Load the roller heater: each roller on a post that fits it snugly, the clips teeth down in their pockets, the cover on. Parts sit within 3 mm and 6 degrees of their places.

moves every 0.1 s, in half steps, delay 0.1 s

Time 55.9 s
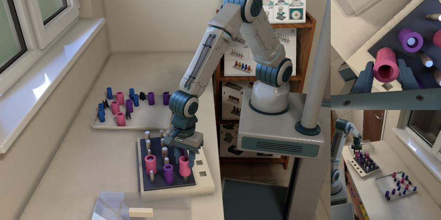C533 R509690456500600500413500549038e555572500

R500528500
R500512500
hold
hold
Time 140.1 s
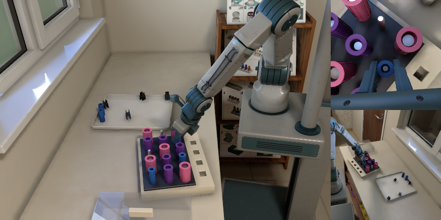C533 R503694499467591527564500577024e578572483

hold
R500500500500500500500
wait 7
R500500500500500500515
hold
hold
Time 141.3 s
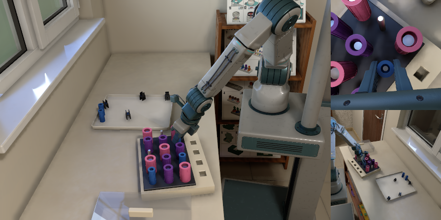C533 R503694499467591527564500577026e578572483

hold
R501492502
R499460503
R492432507
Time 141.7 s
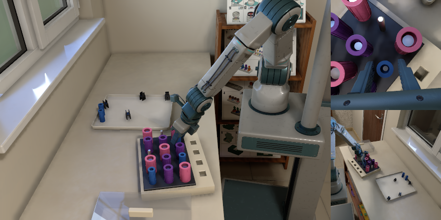C533 R503690499467591527564500577039e580570485

R467430527499502498500
R438448547498504494500
R420474562496504495500
R416492568496504495500
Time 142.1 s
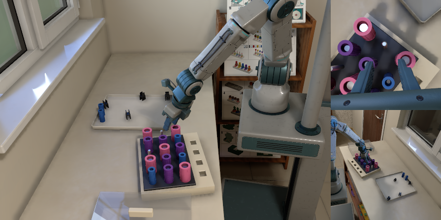C533 R492679507470592526565500576039e575565495

R414504569496504495500
R412506568494506494500
R413506567494506494500
R414506569494506494500
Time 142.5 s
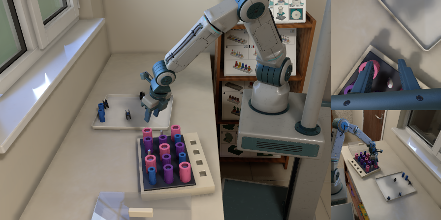C533 R475680522475594524568500573039e557569503

R413506567494504496500
R413506567494504496500
R413506567494506496500
R413506567494506494500
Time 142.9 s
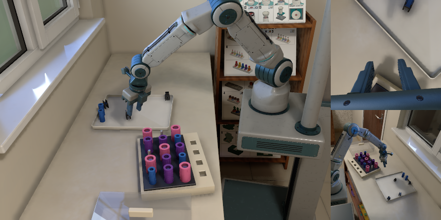C533 R459681534479596521571500571039e545574510

R413506567494506494500
R413506567494506496500
R414506569494504496500
R413508567494504496500
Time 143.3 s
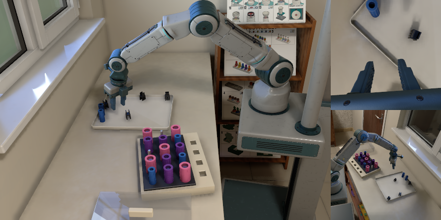C533 R441683549485597518574499568039e529585520

R413512567494504496500
R418522561495504498500
R437540550496504499500
R458548532
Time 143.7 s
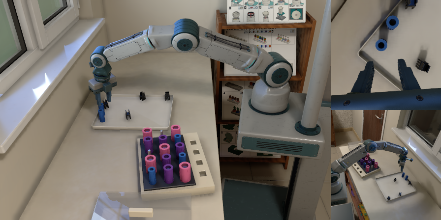C533 R422688564489598514576499565039e512609537

R478532514498500501500
hold
hold
hold
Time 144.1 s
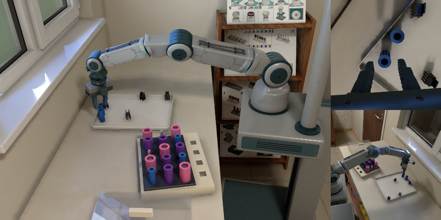C533 R420692566489599513576500565039e510615540

hold
R500504500
R498524501
R494546500500502500500
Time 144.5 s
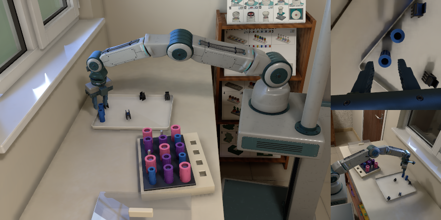C533 R419694565489598513576500565039e510616540

R494554502
R498546501
R502524499
R502508499
